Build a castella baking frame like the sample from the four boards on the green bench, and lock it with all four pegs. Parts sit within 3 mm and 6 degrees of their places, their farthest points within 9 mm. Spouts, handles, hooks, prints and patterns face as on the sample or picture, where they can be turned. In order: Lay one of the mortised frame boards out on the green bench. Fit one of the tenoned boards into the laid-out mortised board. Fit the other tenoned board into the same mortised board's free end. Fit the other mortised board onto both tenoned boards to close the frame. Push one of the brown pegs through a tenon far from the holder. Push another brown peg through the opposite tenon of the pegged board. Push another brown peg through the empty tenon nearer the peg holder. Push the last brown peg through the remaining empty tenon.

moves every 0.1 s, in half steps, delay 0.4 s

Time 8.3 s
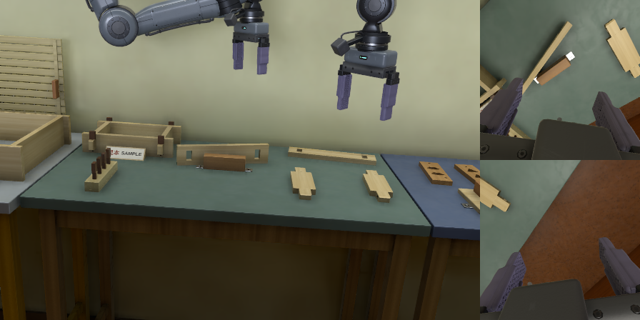C519 R566557504503600505571501429094e545458438 L507553598504600502563499423083e421525581

R493498505518500492500 L472606504507524490500
R493498505518500492500 L475602504507524490500
R493500505515500492500 L475594504505522488500
R494500503512500492500 L475584504504518490500
R497498503511500494500 L482562502503514494500
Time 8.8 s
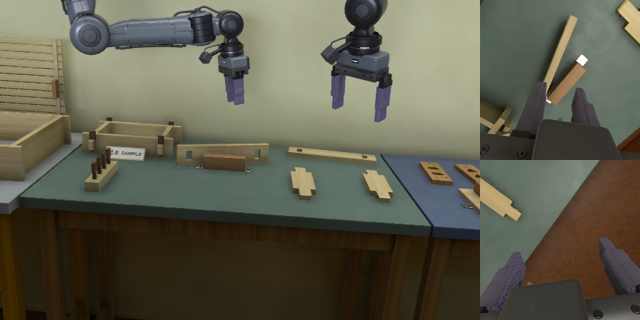C519 R564557505510598519571506430094e540453430 L498578600515599506543498410034e404531577

R497498500507500495500 L490538502503510497500
R499498501504500498500 L497518500
hold
hold
hold
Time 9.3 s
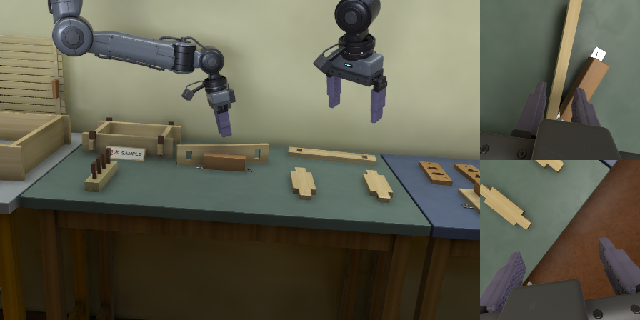C519 R563557506516594531571510431094e535448425 L493599600523597506527500404034e393533575

L501504501
L503512503
L506524503
L509532502
L510536501
L510534501
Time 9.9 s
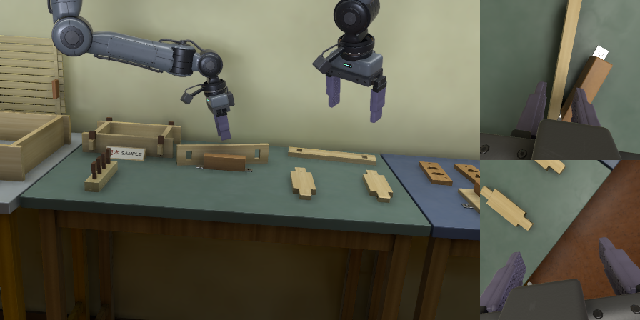C519 R562557506517593532572511431094e535447425 L492602601524597506525500403034e392533576

L507526501
L504516501
L501508501
hold
hold
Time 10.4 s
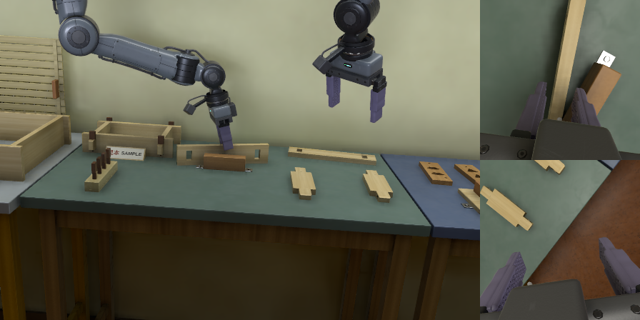C519 R563557506517593532572511431094e535447425 L494610601524597506525500403034e397532577

hold
L500500500500500500466
hold
hold
hold
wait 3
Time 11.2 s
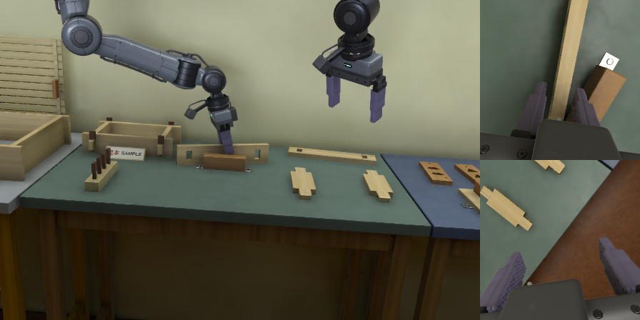C519 R563557506517593532572511431094e535447425 L495612601524597506525500403034e398532578

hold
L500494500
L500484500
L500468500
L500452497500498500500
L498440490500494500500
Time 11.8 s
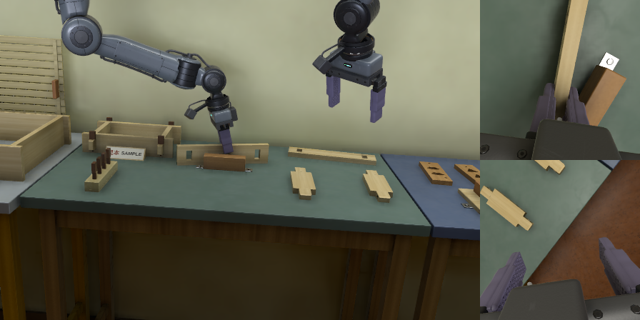C519 R563557506517593532572511431094e535447425 L495612601524597506525500403015e398532578

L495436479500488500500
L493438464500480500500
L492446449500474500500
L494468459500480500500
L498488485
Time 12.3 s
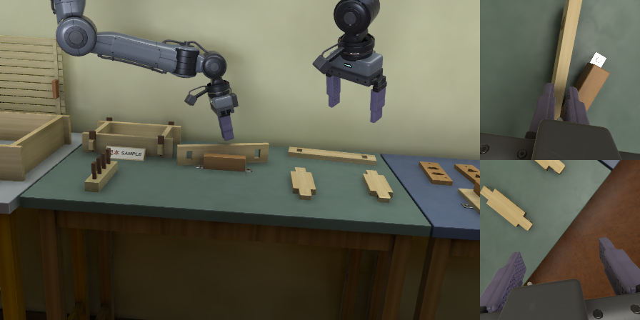C519 R563557506517593532572511431094e535447425 L495600600524597507528500404012e395532576

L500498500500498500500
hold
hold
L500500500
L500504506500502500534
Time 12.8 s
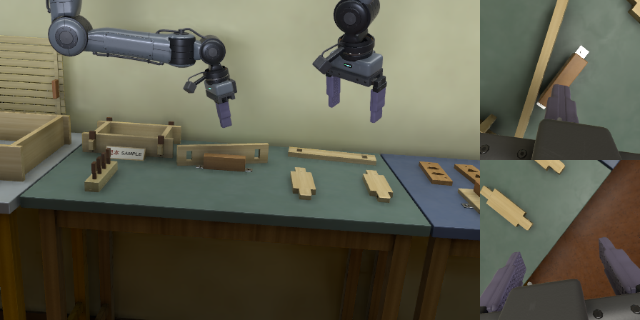C519 R563557506517593532572511431094e535447425 L493591592523597511542500409000e391533577

L499516513499506501500
L498530523497512506500
L497540533498518509500
L497538536497518506500
L496532529497514506500
L498522517499510504500
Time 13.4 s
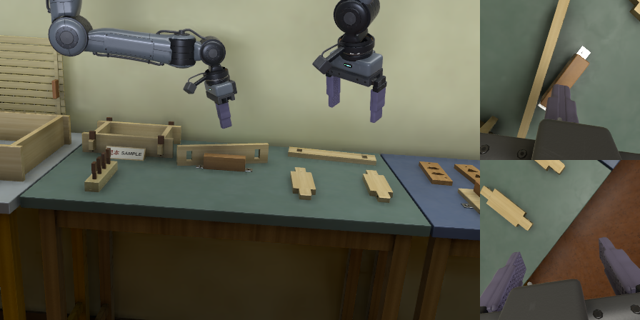C519 R562557506517593532572511431094e535447425 L493591592523597510541500409000e391533577

hold
hold
hold
L500506500
L501514501
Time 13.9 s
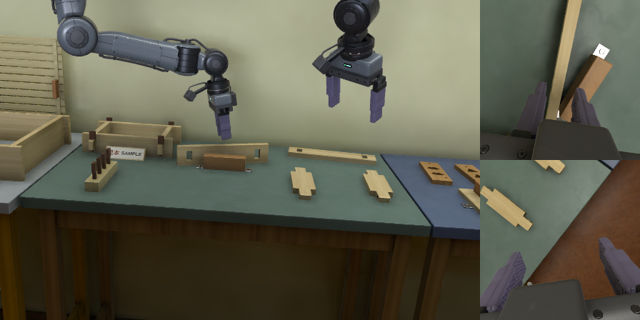C519 R562557506517593532572511431094e535447425 L492601600518598505528500404034e396532575

L504524501
L507532501
L507536501
L506534503
L506526503
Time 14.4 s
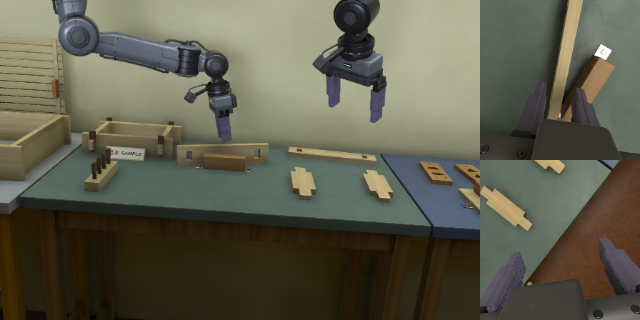C519 R563557506517593532572511431094e535447425 L492602601518598505527500404034e397532576

L504518501
hold
hold
hold
L499500501500500500466
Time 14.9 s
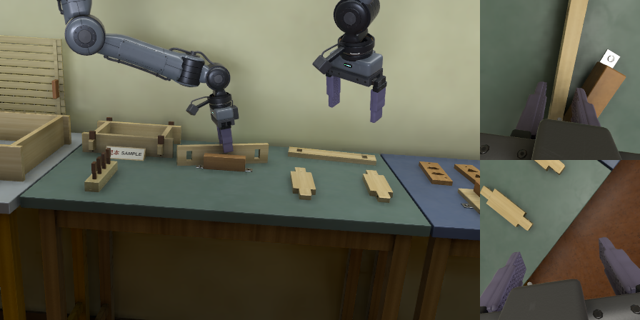C519 R563557506517593532572511431094e535447425 L494612601518598505527500404034e400532577

hold
L500500500
hold
hold
L500500500
hold
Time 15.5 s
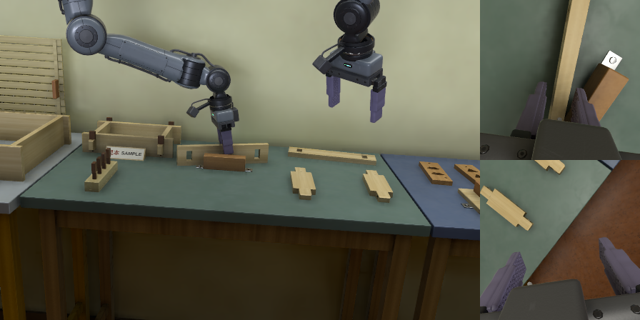C519 R562557506517593532572511431094e535447425 L494613601518598505527500404031e401531577

hold
L500488500
L500472500
L498454496500498500500
L498440487500494500500
L494442471500484500500
L492452455500476500500
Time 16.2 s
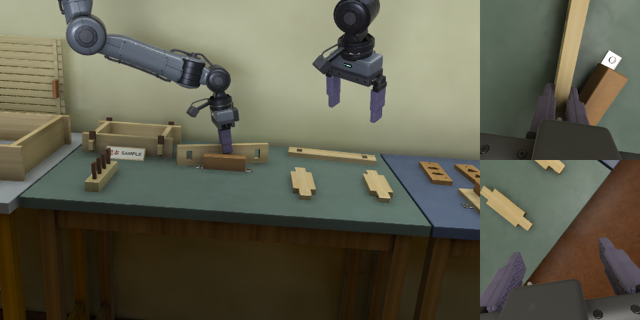C519 R563557506517593532572511431094e535447425 L494612601518598505527500404015e400532577

L492464438500470500500
L490472431500464500500
L487474428500462500500
L487476426499462501500
L487476426499462501500
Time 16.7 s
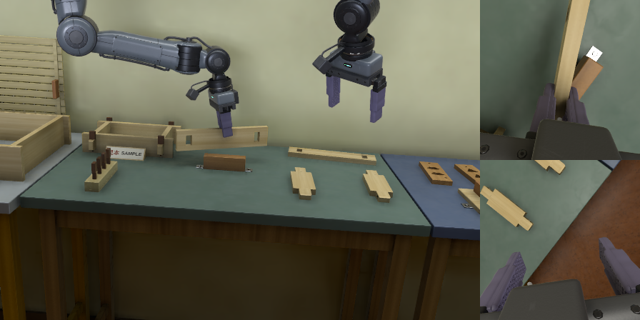C519 R562557506517593532572511431094e535447425 L493598595518598507538500407015e395532575

L488476427500462500500
L487484428500464500500
L488494430500464500500
L489518433500466500500
L489546438499468501500
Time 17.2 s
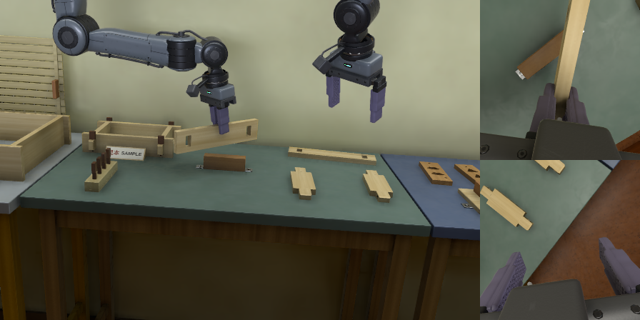C519 R562557506517593532572511431094e535447425 L490591575514598513568500427015e394532580

L489566444499472501500
L489570450500476500500
L493556464500482497500
L496536478499488499500
L498518490
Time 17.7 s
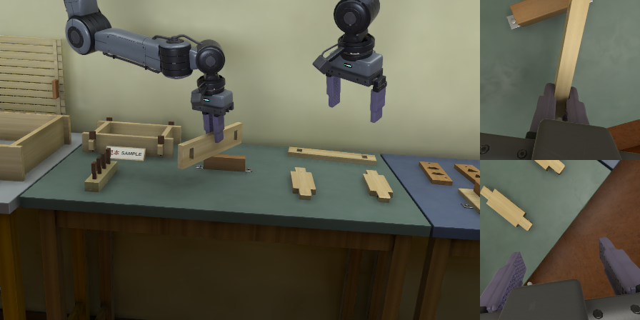C519 R563557506517593532572511431094e535447425 L487592558509598517587500451015e402531579

hold
hold
hold
hold
L500502500
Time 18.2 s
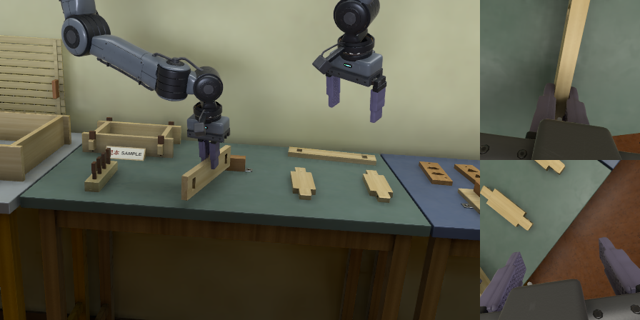C519 R562557506517593532572511431094e535447425 L485606548506598517594500467015e403531568

L500506500
L500514500
L500518500
L500520500
L500518500
L500514500
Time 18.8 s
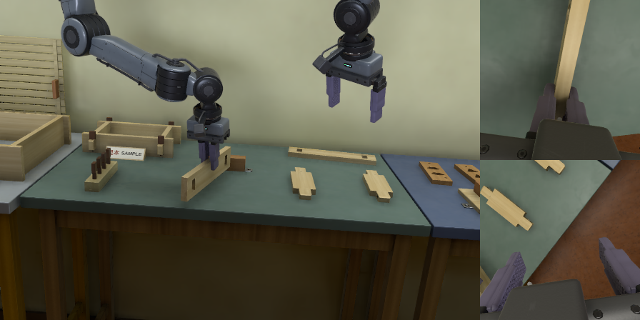C519 R562557506517593532572511431094e535447425 L485607548506598517594500467015e403531568

L500508500
L500504500
hold
hold
L500502500500500500519
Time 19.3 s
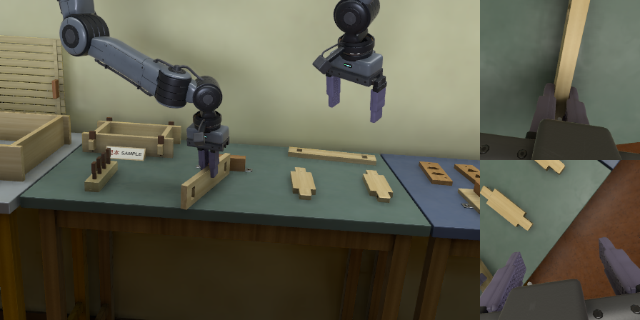C519 R562557506517593532572511431094e535447425 L485612548506598517594500467015e403531565

hold
hold
hold
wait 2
L500496500
L499488499
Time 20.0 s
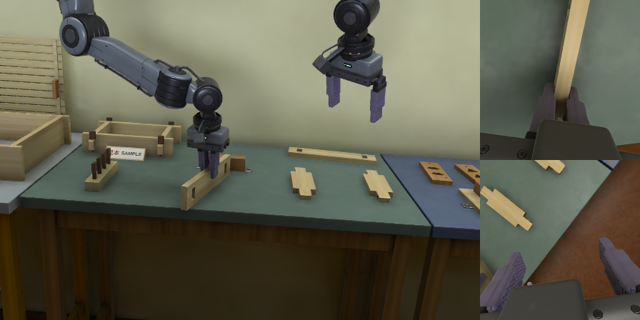C519 R562557506517593532572511431094e535447425 L485613548506598517594500467022e403531565

L498478496
L500470494
L500464494
L497460494
L497466494
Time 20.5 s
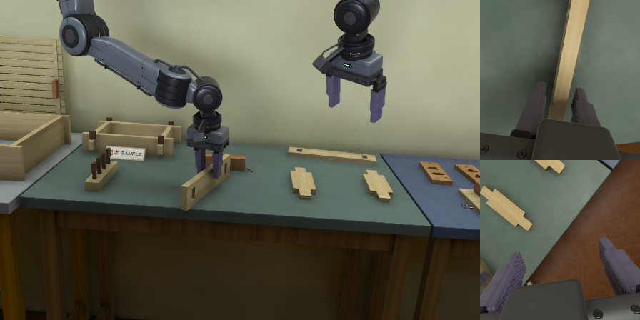C519 R562557506517593532572511431094e535447425 L485612548506598517594500467034e403531565

L498476496
L498486496
hold
hold
hold
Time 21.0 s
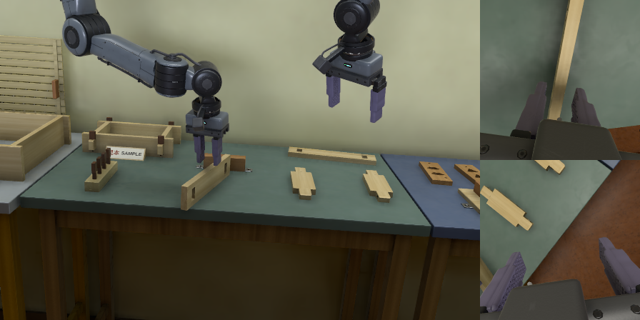C519 R562557506517593532572511431094e535447425 L485602546506598517594500467034e403531570

B500500497
B501499487
B502499473
B503498459
B504497448
L501500499 B504497439
